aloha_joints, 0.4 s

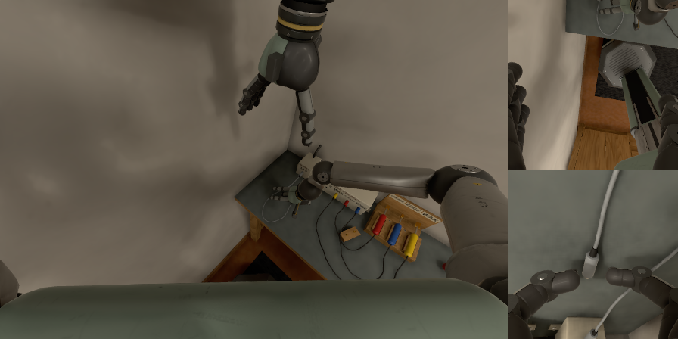R joints 65 44 -100 106 -55 -38 69, 495 -194 28, 30 2 -95, 29 95 11, 22, tips 0 -21 129, 23 102 129, 0 19 130, -23 102 129. L joints 152 -3 -111 93 -69 58 -129, 422 -55 534, 6 8 -99, -65 -75 -10, 126, tips 0 76 145, 23 -74 147, 0 -74 147, -23 -74 147. Torso joints 869. Base. Camera 129 -4 752, 61 -1 -80, -2 -100 0
[2.653, -0.046, -1.944, 1.618, -1.205, 1.007, -2.248, 1.00, 0.000, 0.076, 0.145, 0.023, -0.074, 0.147, 0.000, -0.074, 0.147, -0.023, -0.074, 0.147, 1.138, 0.775, -1.740, 1.843, -0.954, -0.664, 1.200, 0.18, 0.000, -0.021, 0.129, 0.023, 0.102, 0.129, 0.000, 0.019, 0.130, -0.023, 0.102, 0.129, 0.869, 0.000, 0.000, 0.000]

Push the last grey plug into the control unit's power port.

[2.658, -0.049, -1.942, 1.616, -1.208, 1.012, -2.248, 1.00, 0.000, 0.076, 0.145, 0.023, -0.074, 0.147, 0.000, -0.074, 0.147, -0.023, -0.074, 0.147, 1.162, 0.661, -1.749, 1.642, -1.056, -0.475, 1.214, 0.18, 0.000, -0.021, 0.128, 0.023, 0.102, 0.129, 0.000, 0.019, 0.131, -0.023, 0.102, 0.129, 0.868, 0.000, 0.000, 0.000]
